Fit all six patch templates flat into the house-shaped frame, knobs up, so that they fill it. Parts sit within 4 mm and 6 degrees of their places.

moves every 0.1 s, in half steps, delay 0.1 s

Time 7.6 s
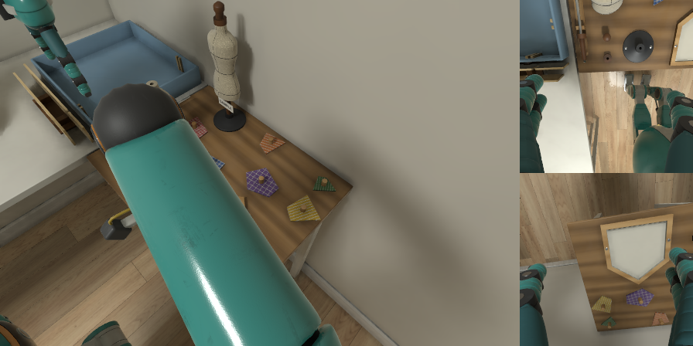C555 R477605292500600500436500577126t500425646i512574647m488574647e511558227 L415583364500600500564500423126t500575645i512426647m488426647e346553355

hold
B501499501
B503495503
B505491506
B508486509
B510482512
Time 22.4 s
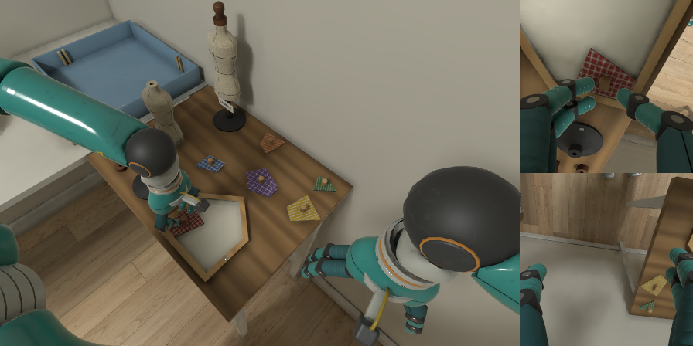C555 R537605271500600500416500554126t500425646i512574647m488574647e593559223 L461642319495600506450503413024t500521646i512479647m488480646e393563332

L568494510
L588498512498498498500
L600500513498496498500
L606500512498496496500e602492512
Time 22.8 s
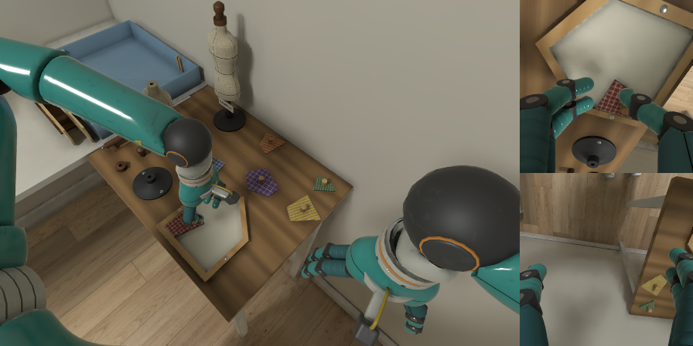C555 R537605271500600500416500554126t500425646i512574647m488574647e593558223 L477641321496600504452502412026t500522646i512479647m488479646e406561336

L608500514498496496500e599496507
L608500514
L608502514500498498500
L606500514500496496500
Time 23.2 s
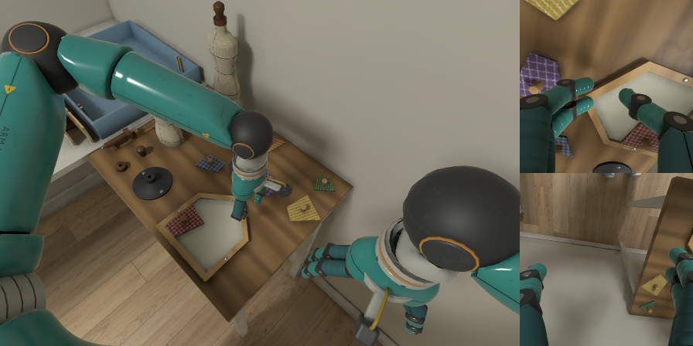C555 R537605271500600500416500554126t500425646i512574647m488574647e593558223 L501641324497600503454501411026t500522646i512479647m488479646e429561337

L604500514498496496500
L600500513498496496500
L584502512e572512480
L563502509500498498500
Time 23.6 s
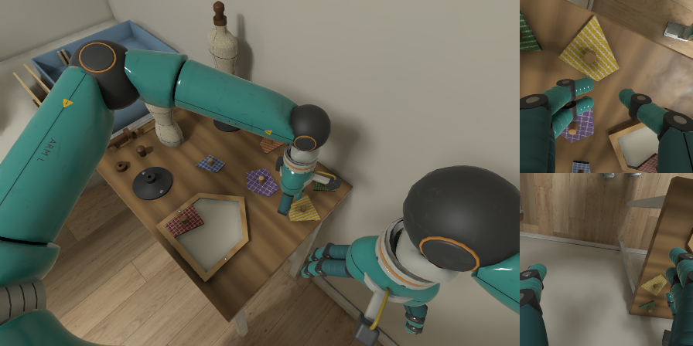C555 R537605271500600500416500554126t500425646i512574647m488574647e593558223 L523641326498600500457500410026t500522646i512479647m488479646e449565335

L539504506500498496500
L519510504
L508508503
hold
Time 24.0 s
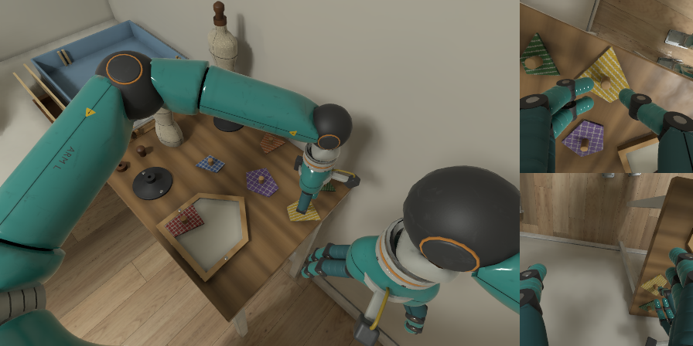C555 R537605271500600500416500554126t500425646i512574647m488574647e593558223 L531642327500600500458500409026t500522646i512479647m488479646e457568332

L500502500
hold
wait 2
L498506498
L496514498t500495500i500504500m500504500
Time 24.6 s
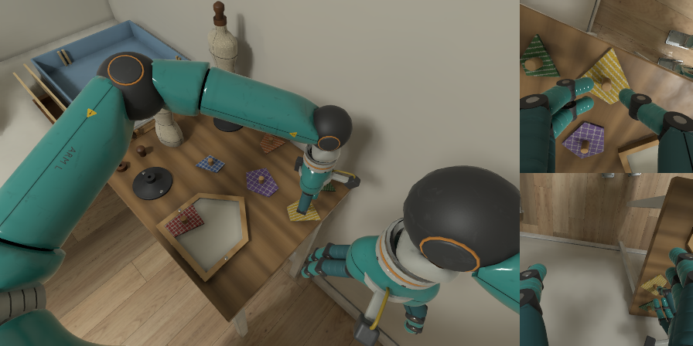C555 R537605271500600500416500554126t500425646i512574647m488574647e593558223 L531643327500600500458500409026t500522646i512479647m488479646e458568332

L494526499i500505500
L496532498t500495500i500505500m500504500
L498528498t500495500i500505500m500504500
L498520498t500495500i500505500m500504500
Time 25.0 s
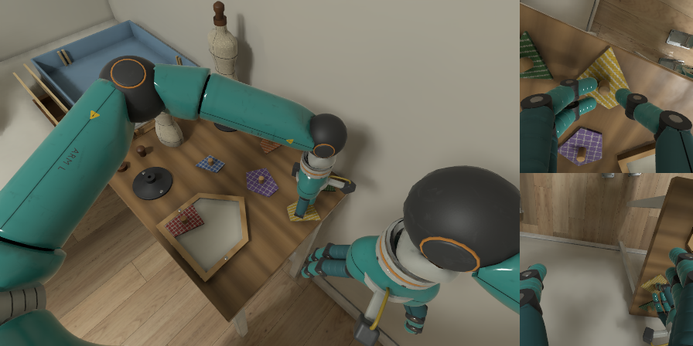C555 R537605271500600500416500554126t500425646i512574647m488574647e593558223 L530648327500600500458500409018t500517646i512483647m488482646e457570333

Lt500495500i500505500m500504500
L500502500t500495500i500505500m500504500
Lt500495500i500505500m500504500
Lt500495500i500506500m500504500
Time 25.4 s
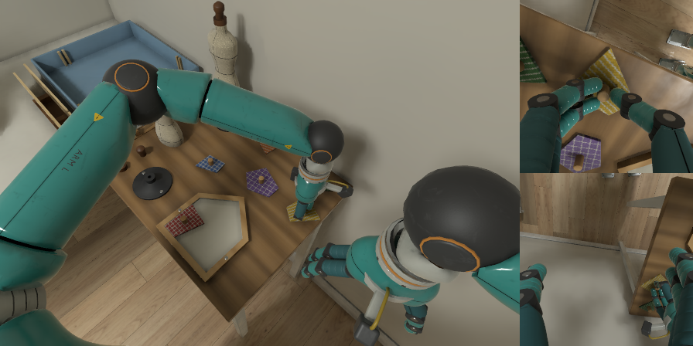C555 R537605271500600500416500554126t500425646i512574647m488574647e593558223 L530650327500600500458500409007t500512646i512488647m488487646e457572333

L500498500t500499499i500501499m500501500
L500490500t500496498i500503498m500502499
L500478500t500492496i500505497m500505498
L500462500500498500500t500491496i500507497m500506497
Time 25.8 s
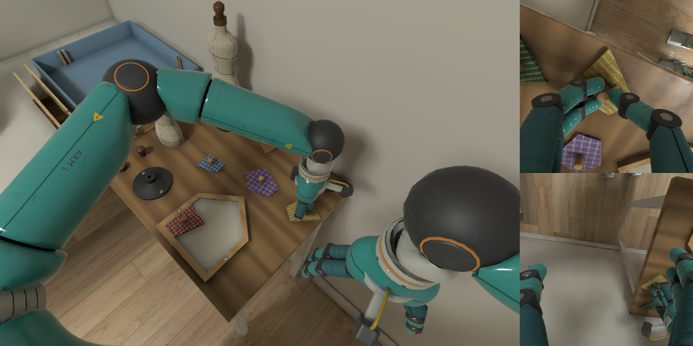C555 R537605271500600500416500554126t500425646i512574647m488574647e593558223 L530649327500600500458500409004t500510646i512490647m488488647e457571333

L496452498500492500500i500506498m500507497
L488460497500478500500
L475478493498460500500
L461492490498436500500e466472504
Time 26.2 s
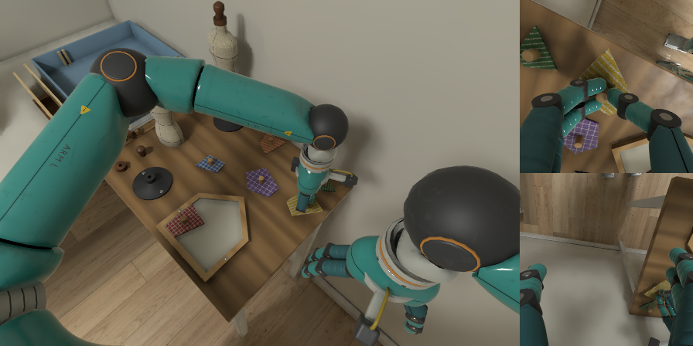C555 R537605271500600500416500554126t500425646i512574647m488574647e593558223 L529641326500600500465500406002t500509645i512492646m488488646e455567333

L452498485500418500500e464468502
L444500482500404500500e456464501
L440500483498398500500
L440498483498396500500
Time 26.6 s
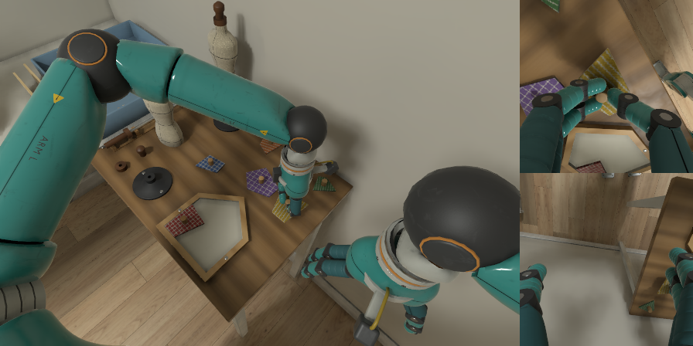C555 R537605271500600500416500554126t500425646i512574647m488574647e593558223 L518640324500600500523500403002t500509645i512492646m488488646e447560334

L439500481498394500500e453466495
L439500481498394500500
L439500481498394500500
L438500483498394502500e455472491
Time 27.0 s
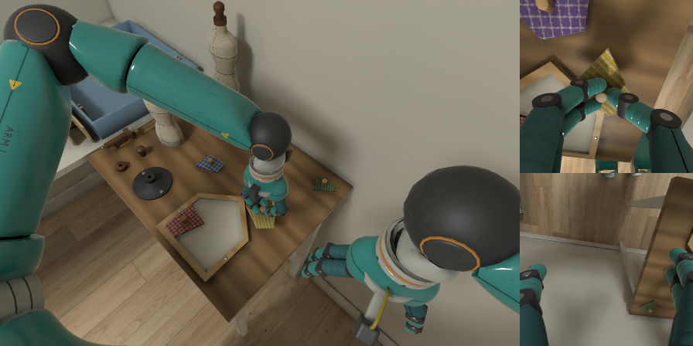C555 R537605271500600500416500554126t500425646i512574647m488574647e593558223 L505640320501600500586499448002t500509645i512492646m488488646e436553333

L438500483498394502500e456470487
L439500481498394500500e451484494
L439500481500396500500e446498500
L438500483500394502500e440510505
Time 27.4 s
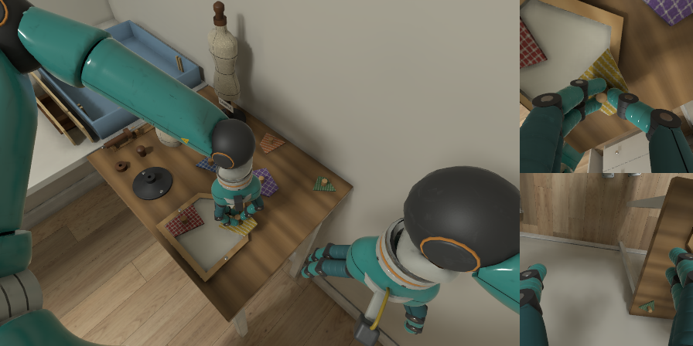C555 R537605271500600500416500554126t500425646i512574647m488574647e593558223 L493640317500600500599500516002t500509645i512492646m488488646e425548331

L438500483498394502500
L440500483498396500500e437514499
L444500484498402500500e441514497
L452504487498418500500
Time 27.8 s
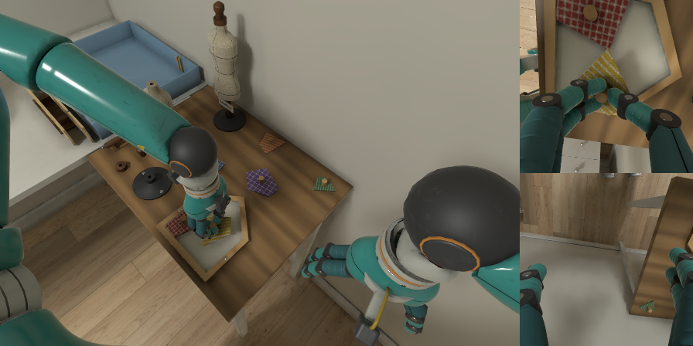C555 R537605271500600500416500554126t500425646i512574647m488574647e593558223 L479640313500600500558500581002t500509645i512492646m488488646e412550332

L465508490500436500500
L477518493500460502500
L489524495498480502500
L496522498
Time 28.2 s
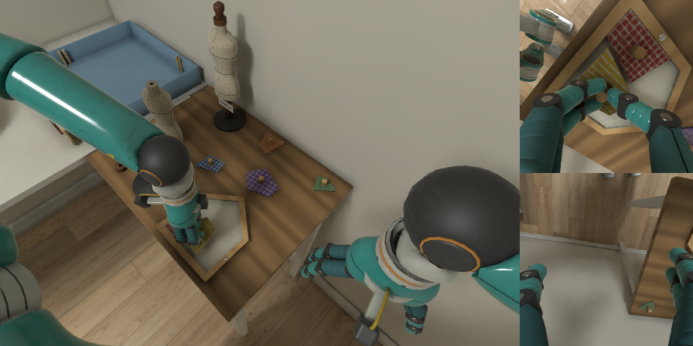C555 R537605271500600500416500554126t500425646i512574647m488574647e593558223 L469642310500600500504500600002t500509645i512492646m488488646e404552331

L498516500500498500500
hold
L500502500
hold
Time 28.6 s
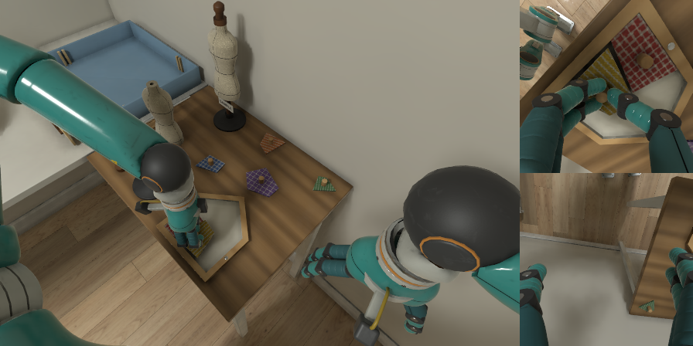C555 R537605271500600500416500554126t500425646i512574647m488574647e593558223 L469645310500600500500500600002t500509645i512492646m488488646e405553332

Li500504499m500508497
hold
L500502500
L498506500500504500500
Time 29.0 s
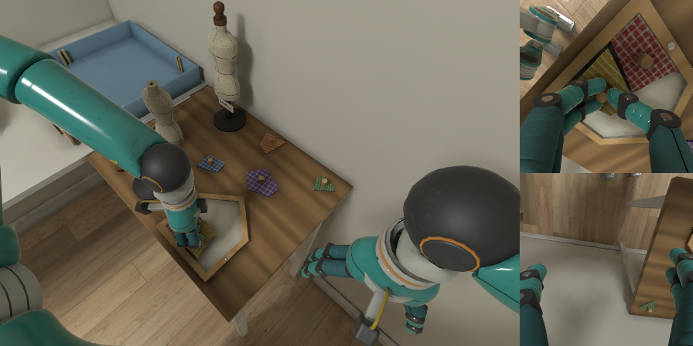C555 R537605271500600500416500554126t500425646i512574647m488574647e593558223 L469645310500600500500500600002t500509645i512491646m488488646e405553332

L498512500
L498516500500504500500
L498514500
L498508500
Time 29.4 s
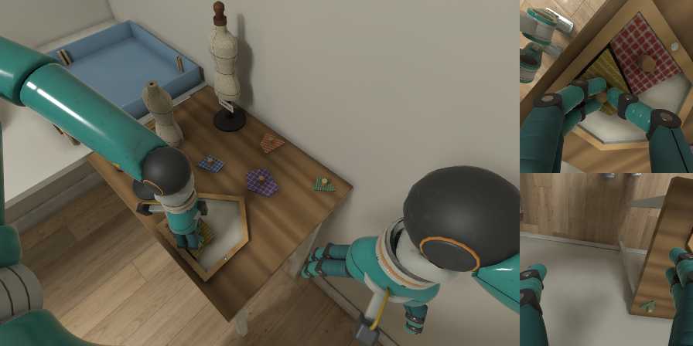C555 R537605271500600500416500554126t500425646i512574647m488574647e593558223 L468648310500600500503500600002t500509645i512492647m488488646e405555333

L498504500
L496502500t500494497i500503498m500507497
L494502501t500495498i500502499m500506498
L494502501
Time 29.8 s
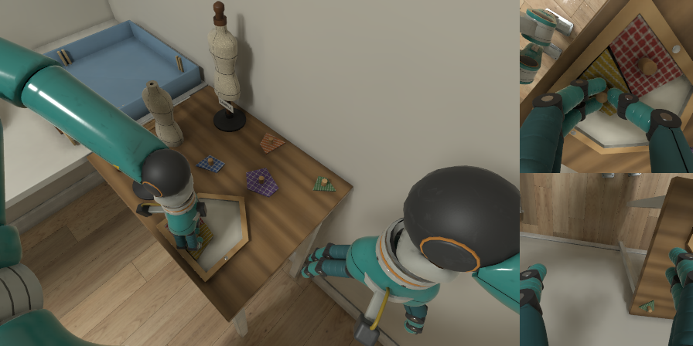C555 R537605271500600500416500554126t500425646i512574647m488574647e593558223 L468649310500600500503500600002t500509645i512492646m488489646e405555333

L496502500
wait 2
Lt500496498m500504498
L498502500t500499500i500501500m500501500
Lt500501500i500499500m500499500
Lt500502500i500497500m500498500
L500494500t500503500i500496500m500496500
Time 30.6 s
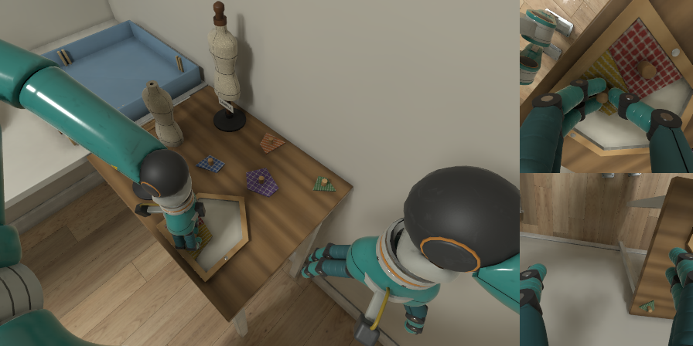C555 R537605271500600500416500554126t500425646i512574647m488574647e593558223 L467649310500600500503500600003t500510646i512491646m488488646e404556333

L500484500t500504500i500495500m500496500e495488493
L500470502t500510500i500490500m500490500
L501462506m500493500
L502468520500496500500m500497500e475508497
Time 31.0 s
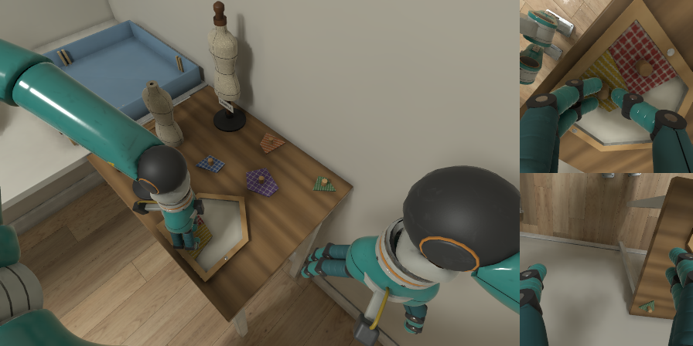C555 R537605271500600500416500554126t500425646i512574647m488574647e593558223 L467646310500600500503500600014t500516646i512486646m488483646e403554331

R500500500 L502482536500492500500
L503492558500490500500
L505498576500486500500
L506500590500482500500
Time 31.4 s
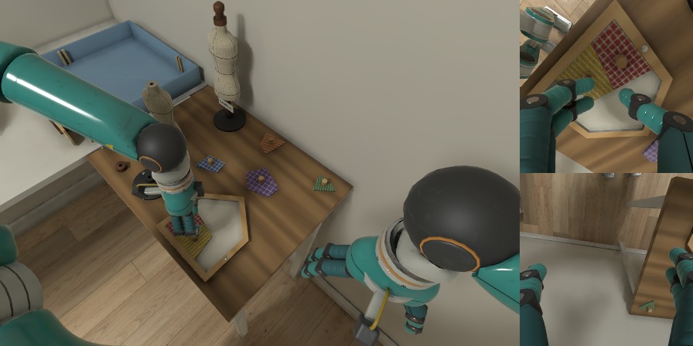C555 R537605271500600500416500554126t500425646i512574647m488574647e593558223 L468641318500600500498500600025t500522646i512480646m488479646e398556331

L507502598502480502500
L508500602502480502500e513502507
L508500602500480500500
L508500600502480500500
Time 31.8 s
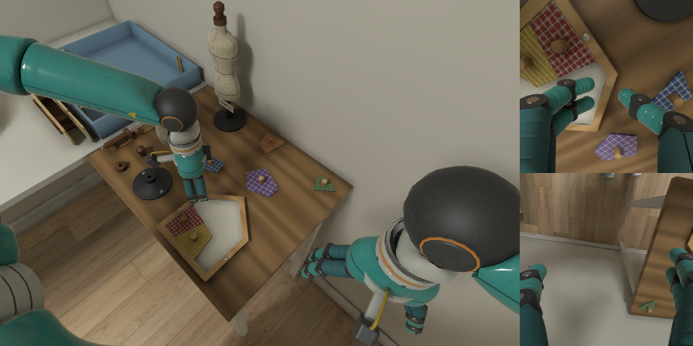C555 R537605271500600500416500554126t500425646i512574647m488574647e593558223 L469641339500600500484500599025t500522646i512480646m488479646e399558332

L507502592502482500500
L505502574502486500500
L502504554502490500500
L502506534502494500500
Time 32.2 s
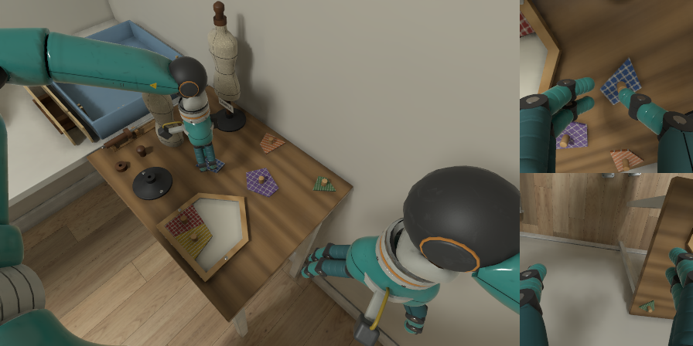C555 R537605271500600500416500554126t500425646i512574647m488574647e593558223 L471641359500600500471500596025t500522646i512480646m488479646e403560335

L502508516500496500500
L501506506
L500506502
hold
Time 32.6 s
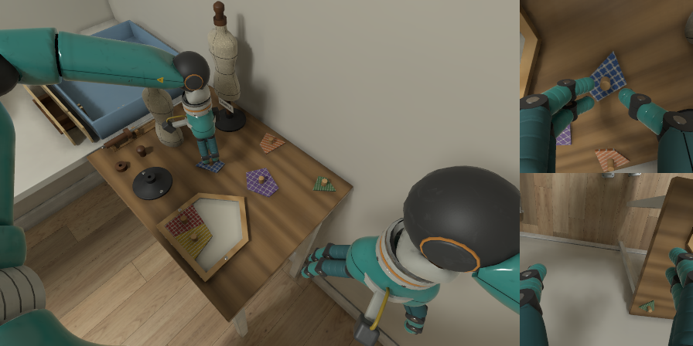C555 R537605271500600500416500554126t500425646i512574647m488574647e593558223 L472643363500600499468501595025t500522646i512480646m488480646e405561336

hold
hold
L502506500
L502512500t500495500i500503501m500504501
